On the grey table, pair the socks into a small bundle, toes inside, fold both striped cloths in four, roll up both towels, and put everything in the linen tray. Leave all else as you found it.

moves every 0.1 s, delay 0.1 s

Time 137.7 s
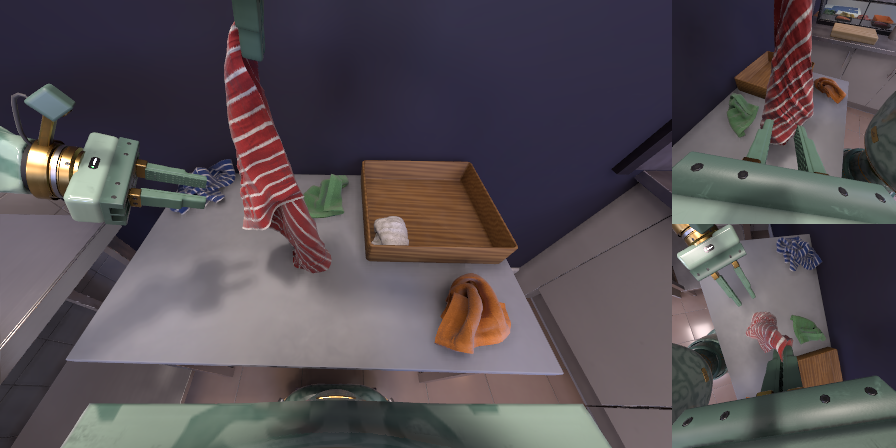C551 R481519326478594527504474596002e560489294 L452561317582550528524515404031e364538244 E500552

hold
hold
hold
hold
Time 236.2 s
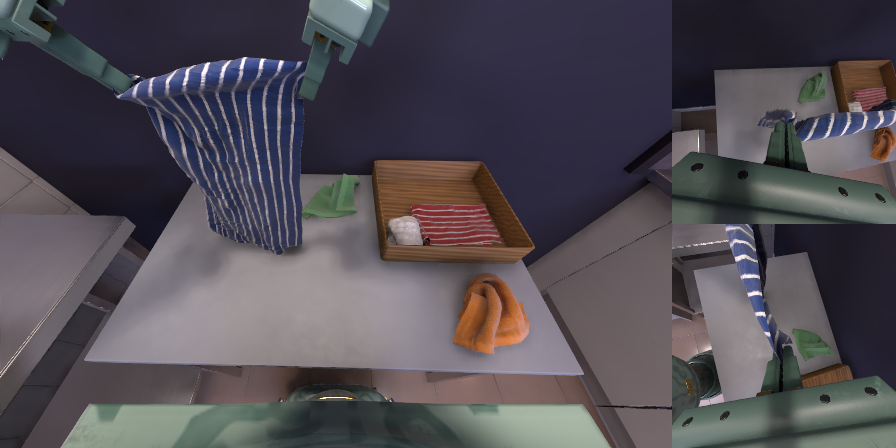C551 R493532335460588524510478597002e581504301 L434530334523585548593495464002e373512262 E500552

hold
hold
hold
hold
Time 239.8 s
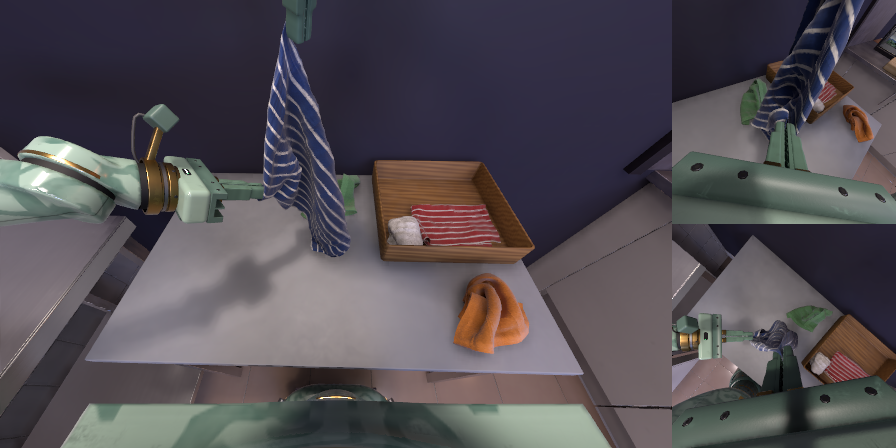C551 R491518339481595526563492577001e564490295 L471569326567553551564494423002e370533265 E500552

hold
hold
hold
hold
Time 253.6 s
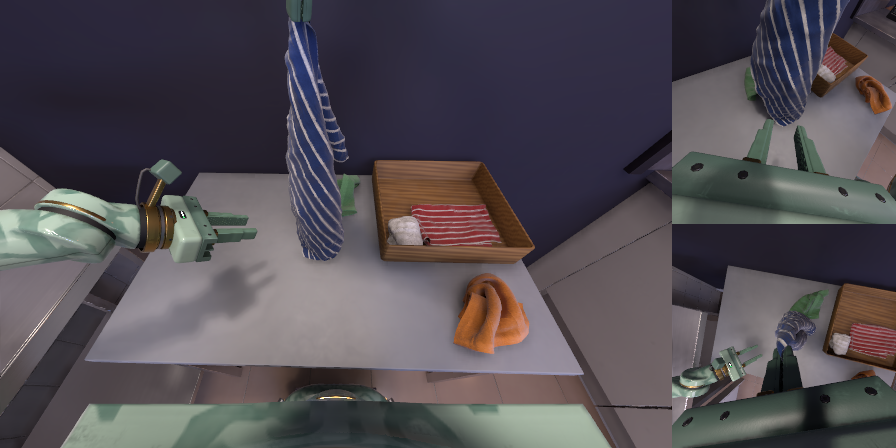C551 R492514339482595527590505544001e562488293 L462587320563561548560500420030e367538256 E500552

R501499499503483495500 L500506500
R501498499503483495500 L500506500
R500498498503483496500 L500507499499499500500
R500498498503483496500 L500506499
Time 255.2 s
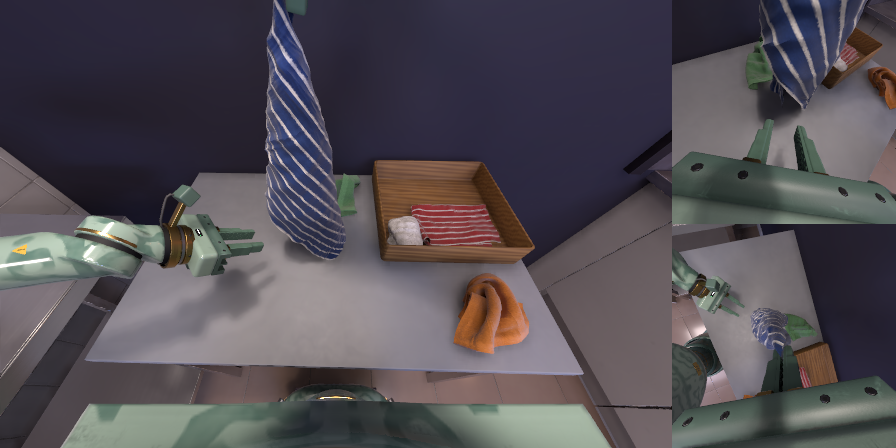C551 R492512338482595527508474596001e562486291 L462598320561563549562500422030e368542260 E500552

R500498498503483495500 L500505499499500501500
R500498498504482496500 L500504499
R501499498504483496500 L501504499500499500500
R501499499503483495500 L501504500500499500500
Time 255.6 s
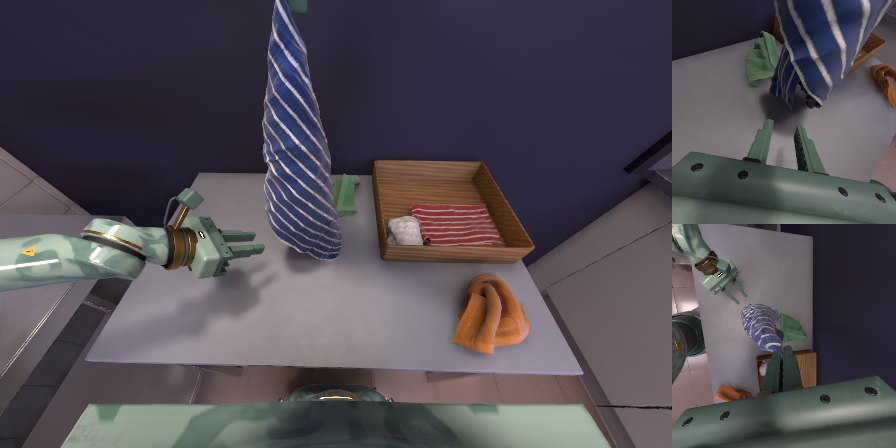C551 R492512337481594527481470593001e562485291 L462600320560564548562500422030e368543260 E500552

R500498499503483495500 L500504500
R499498499503483495500 L499503500
R500499499503484496500 L500503499
R501499499502490497500
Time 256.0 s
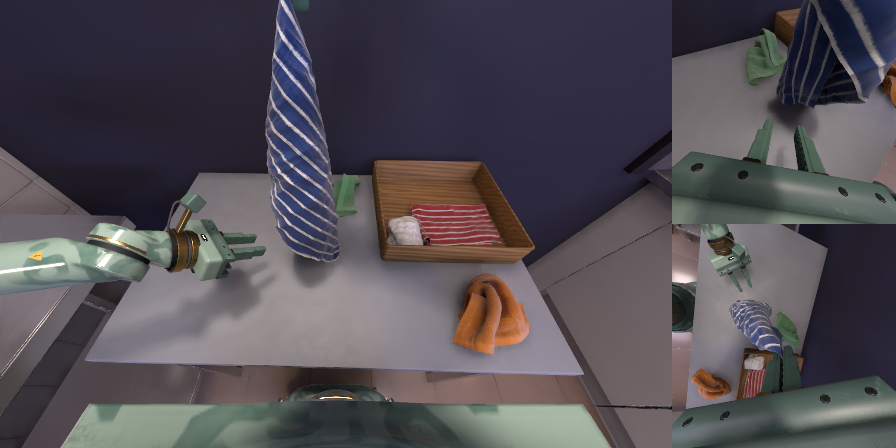C551 R492511337482595527457468584001e562485290 L462602320560564548563500422030e369543261 E500552

L500500500
hold
hold
R500500499
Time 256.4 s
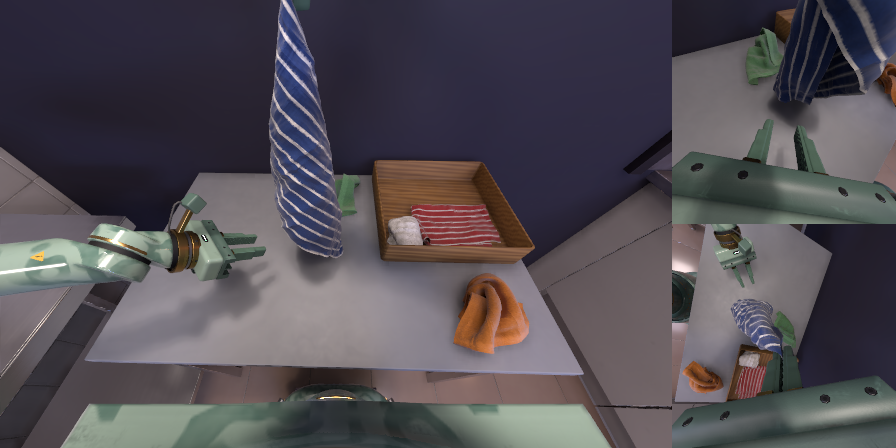C551 R492511337482595527451468581001e562485290 L462603320560564548563500422030e369544261 E500552

hold
hold
R500499499500499500500
hold
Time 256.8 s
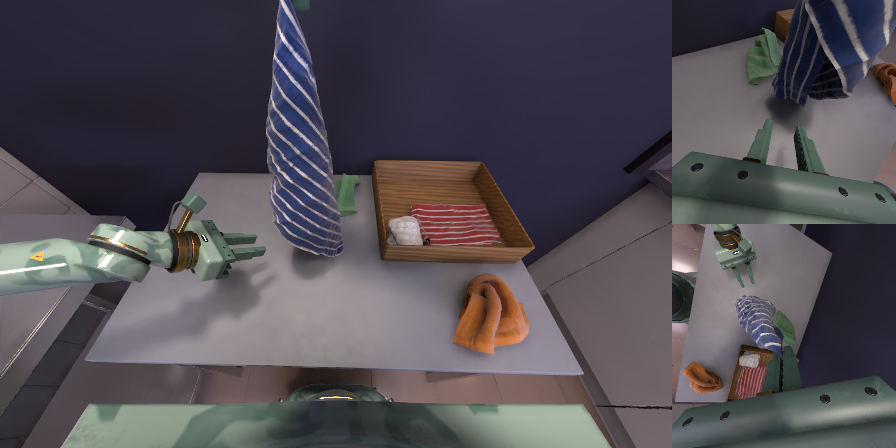C551 R492511337482595527452468581001e562485290 L462602320560564548563500422030e369544261 E500552

hold
hold
hold
hold
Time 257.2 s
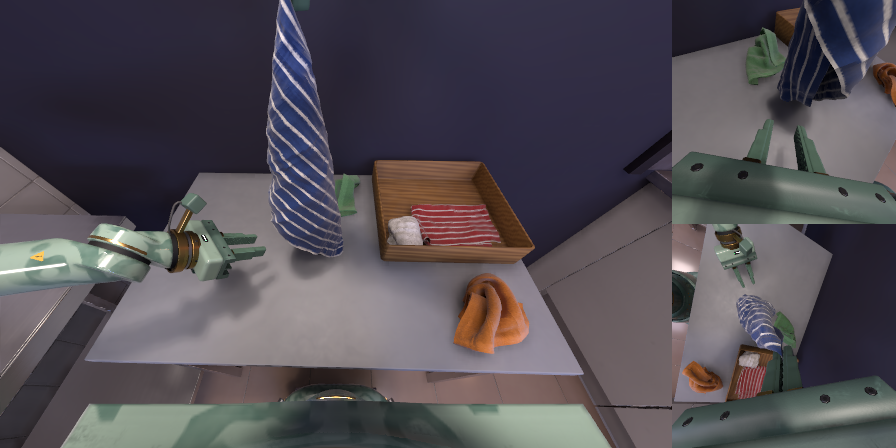C551 R492511337482595527451468581001e562485290 L462602320560564548563500422030e368544261 E500552

hold
hold
hold
hold
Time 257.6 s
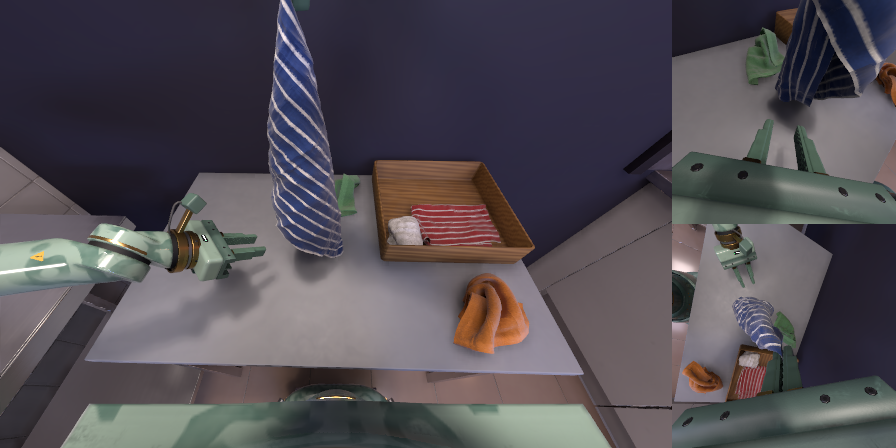C551 R492511337482595527451468581001e562485290 L462602320560564548563500422030e368544261 E500552

hold
hold
hold
hold
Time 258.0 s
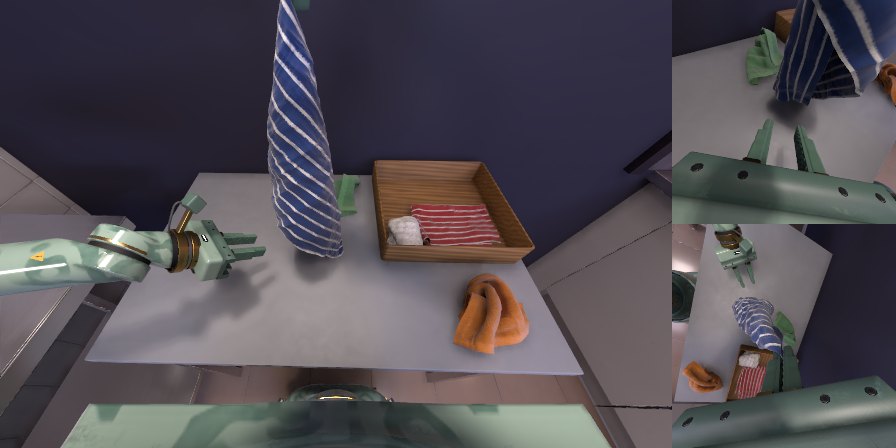C551 R492511337482595527451468581001e562485290 L462602320560564548563500422030e368544261 E500552

hold
hold
hold
hold
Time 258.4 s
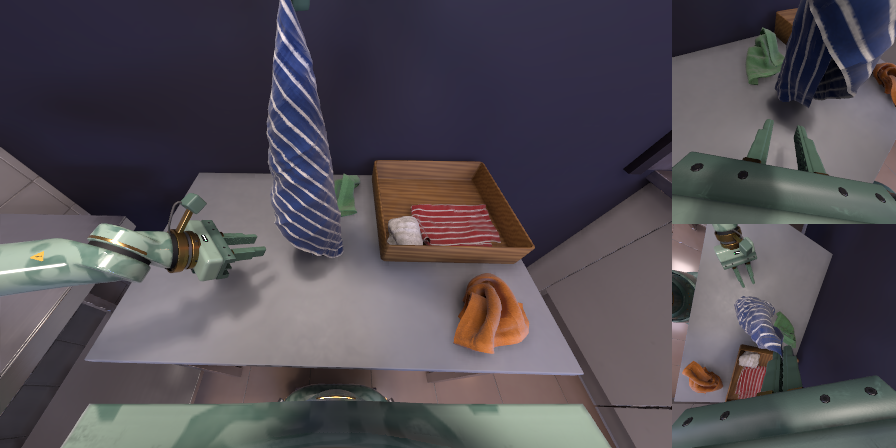C551 R492511337482595527451468581001e562485290 L462602320560564548563500422030e368544261 E500552

hold
hold
hold
hold
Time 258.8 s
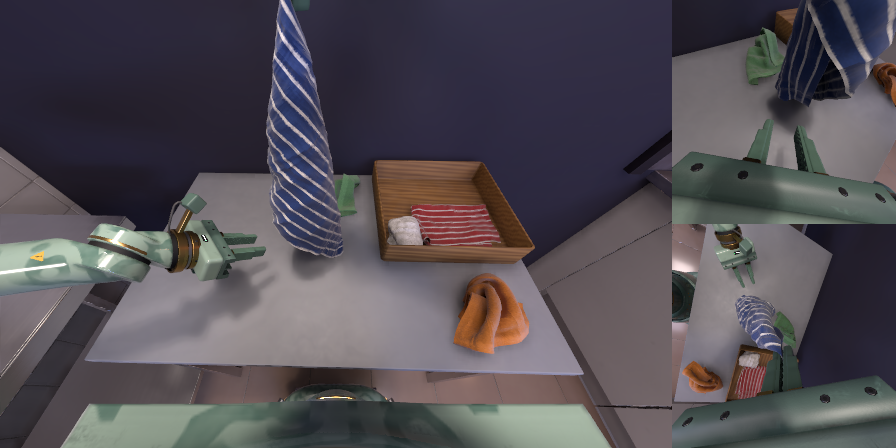C551 R492511337482595527451468581001e562485290 L462602320560564548563500422030e368544261 E500552

hold
hold
hold
hold
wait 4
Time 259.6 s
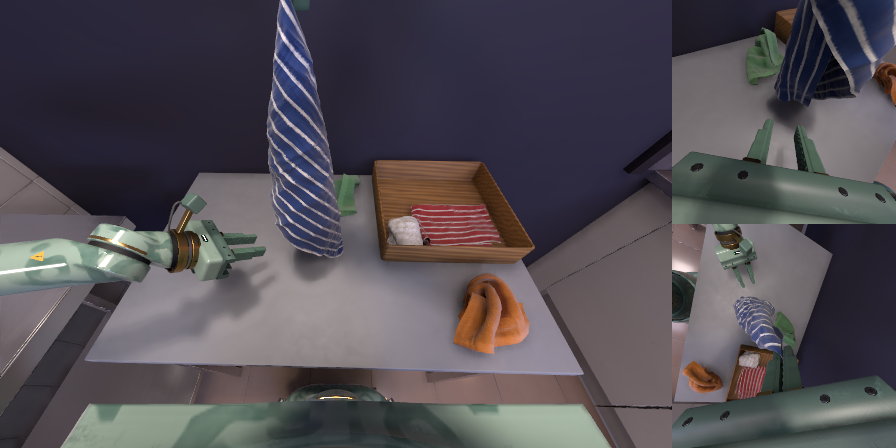C551 R492511337482595527451468581001e562485290 L462602320560564548563500422030e368544261 E500552

hold
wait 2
R500500500499507502500 L501500500
R500500500497514504500 L502501500
R500500499497517505500 L503501500
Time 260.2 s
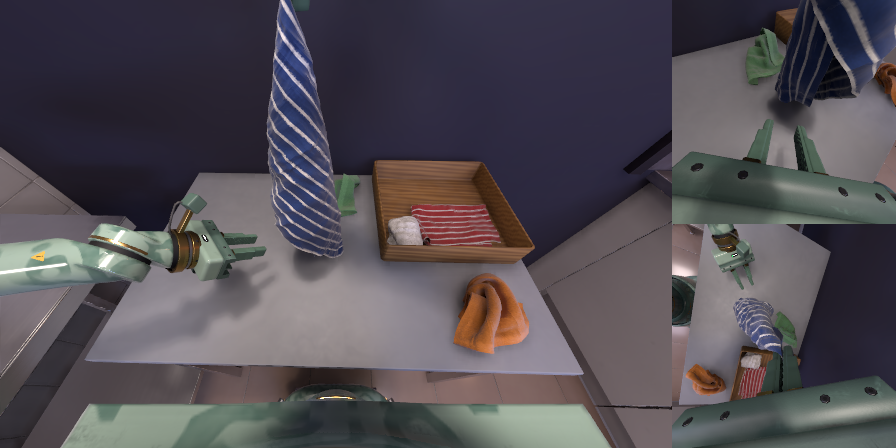C551 R492511337482595527457468584001e562485290 L462603320560564548563500422030e369544261 E500552

R500499499497517505500 L503501500
R501499499497517505500 L504502500
R501499499497517505500 L504502500500501500500
R500500500497518505500 L504502500501501499500
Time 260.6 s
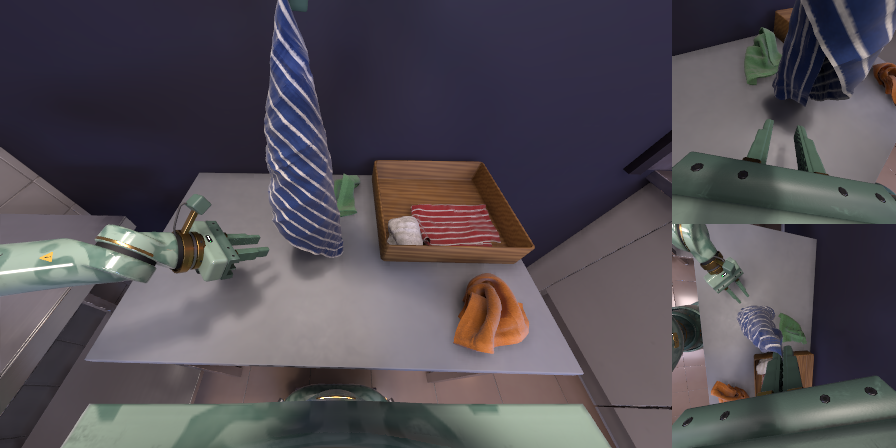C551 R492511337482595527482470594001e562485290 L463604320560564548563500422030e369544263 E500552

R500499500497518505500 L504502500
R500499499497517505500 L504503500
R500499499497517505500 L505502500e503499507
R501500500496517505500 L505502500500501500500
